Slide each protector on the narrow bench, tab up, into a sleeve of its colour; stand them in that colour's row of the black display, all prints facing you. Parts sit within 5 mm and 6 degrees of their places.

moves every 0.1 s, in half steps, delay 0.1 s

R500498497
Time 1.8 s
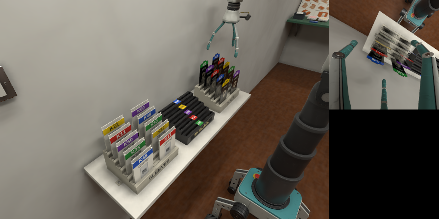C537 R587600523500600500435500424175t500404700i583548700m417548700e677523538

B500503500
B500510500
B500520500
B500531500
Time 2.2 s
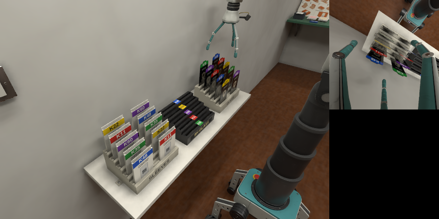C537 R585601521500600499435499424175t500404700i583548700m417548700e674523535

B500540501
B499548501
B499555500
B499560500
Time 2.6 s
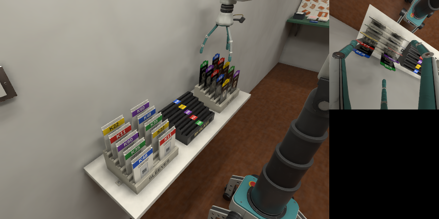C537 R571600505500600500435500424175t500404700i583548700m417548700e659523520

B500564501
B500567501
R503498500 B499569501
B499569501
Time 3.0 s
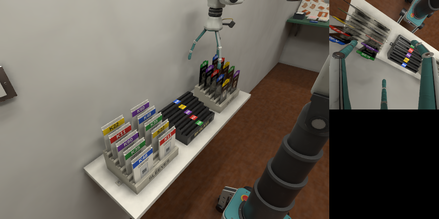C537 R552600483500600500436500424175t500404700i583548700m417548700e641523498

B500567501
B500563501
B499559501
B499553500
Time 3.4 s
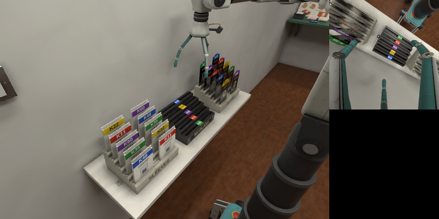C537 R532600459500600500436500423175t500404700i583548700m417548700e625523477

B500545500
B500537500
B500528501
B500518501
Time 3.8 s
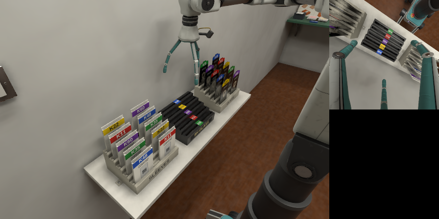C537 R523600448500600500436500423175t500404700i583548700m417548700e615523465

B500508500
hold
hold
hold
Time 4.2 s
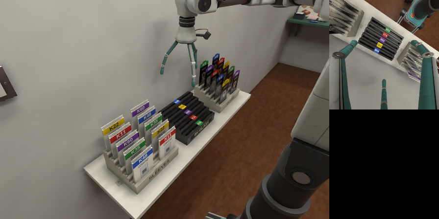C537 R523600447500600500436500423175t500404700i583548700m417548700e613523463

hold
hold
hold
hold
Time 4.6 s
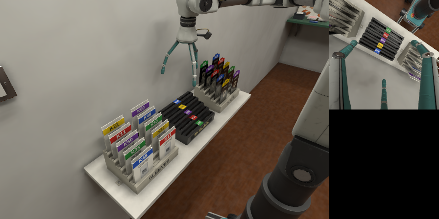C537 R523600447500600500436500423175t500404700i583548700m417548700e613523463

hold
hold
R514500508500512500500t500502500i498499500m502499500
R529502522500524500500t500508500i493496500m507496500
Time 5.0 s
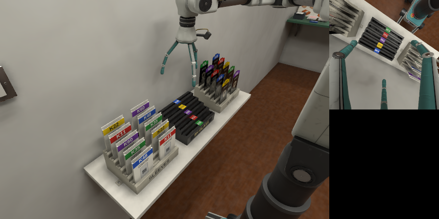C537 R523600448500600500434500425175t500406700i581547700m419547700e613523463

R546504535501536498500t500512500i490494500m510494500
R556506542501544498500t500511500i490495500m510495500
R561506546501548498500t500511500i491495500m509495500
R561506546501548498500t500511500i491495500m509495500
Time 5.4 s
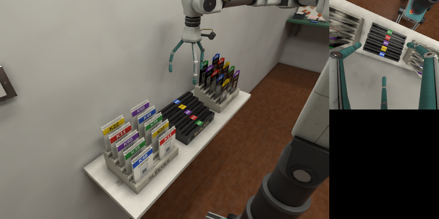C537 R531601454501600500420500440147t500420700i569540700m431540700e621523463

R561506549501550498500t500511500i491494500m509494500
R561506549500550497500t500511500i491494500m509494500
R561508549500550497500t500511500i491494500m510494500
R562508547500550497500t500511500i490495500m510495500
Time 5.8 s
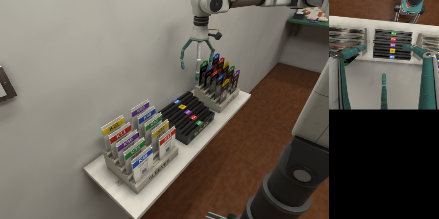C537 R540603462502600499407501464118t500436700i557533700m443533700e631523462

R562508547501550498500t500511500i490495500m510495500
R562506547501550498500t500511500i490495500m510494500e555494487
R561506549501550498500t500511500i490494500m510494500e552490487
R561506549501550498500t500512500i490494500m510494500
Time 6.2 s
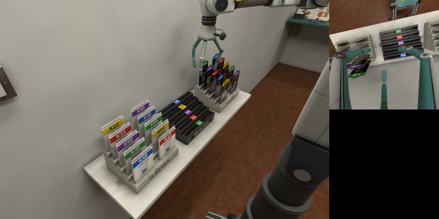C537 R552605472502600499400502495084t500453700i542525700m458524700e639523460

R559508547501550498500t500512500i490494500m510494500
R559508547501550498500t500512500i490494500m510494500
R562510547501548498500t500512500i489494500m511494500
R562510547501548498500t500513500i489494500m511494500
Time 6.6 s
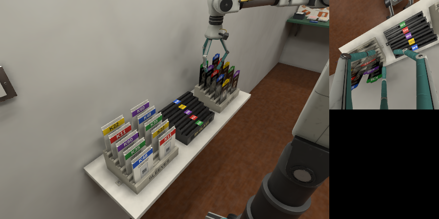C537 R561606480503600498403503522052t500469700i529517700m471517700e647522458

R562512547501550498500t500513500i489494500m511494500
R559512547501550498500t500511500i489493500m511493500
R559516547500550497500i495497500m505497500
R556518545501548498500i495497500m505497500
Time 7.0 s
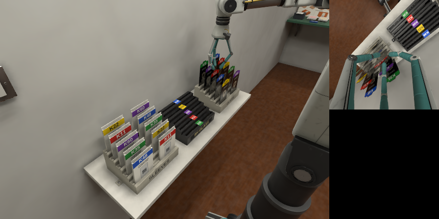C537 R571609488503600497413504548026t500482700i518510700m482510700e652522455

R548524536501544498500t500506498i493496498m507496498
R536526525501536498500t500500499i497498500m502499500
R520520513t500499500
R509510504500512500500t500497501
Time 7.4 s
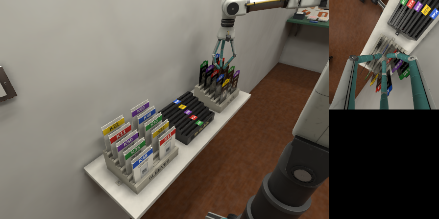C537 R576613492503600497423505563020t500484699i514508700m486508700e655522454

hold
hold
hold
hold
hold
